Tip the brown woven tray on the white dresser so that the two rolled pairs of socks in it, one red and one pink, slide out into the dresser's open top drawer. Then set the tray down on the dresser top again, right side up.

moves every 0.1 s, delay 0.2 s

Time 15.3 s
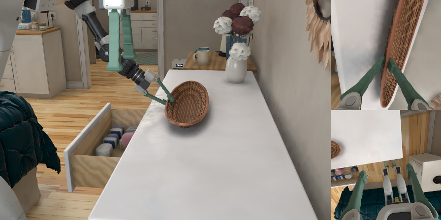C520 R473545451500600500487500401124e445437387 L504622604576564491563423492007e406507620

L500501500500500500523
L500501500
L500502500
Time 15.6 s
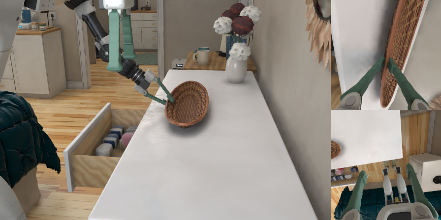C520 R473545451500600500487500401124e445437387 L504622604577564491563423492007e406507620

hold
hold
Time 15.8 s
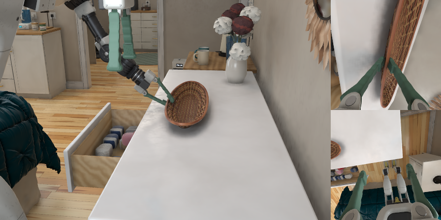C520 R473545451500600500487500401124e445437387 L504622604577564491563423492020e406508620

L495495500
L488489501
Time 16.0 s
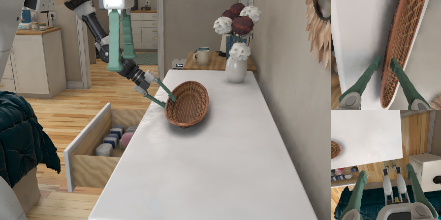C520 R473545451500600500487500401124e445437387 L504622604576564491563423492030e406508620

L477480503500500501500
L469473504500500502500
